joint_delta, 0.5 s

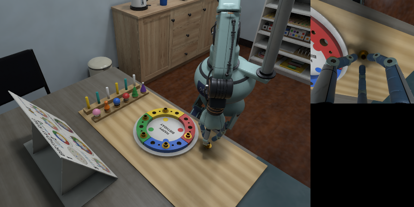R joints -30 29 116 -11 27 -37, 353 222 62, 0 -1 -100, 22 97 0, 27, tips 0 -22 146, 19 11 146, -18 11 146. Torso joints 236. Base. Camera 934 518 744, -54 -56 -63, -72 69 0

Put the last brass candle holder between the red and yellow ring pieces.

R498514498501486503501t500500500i500500500m500500500
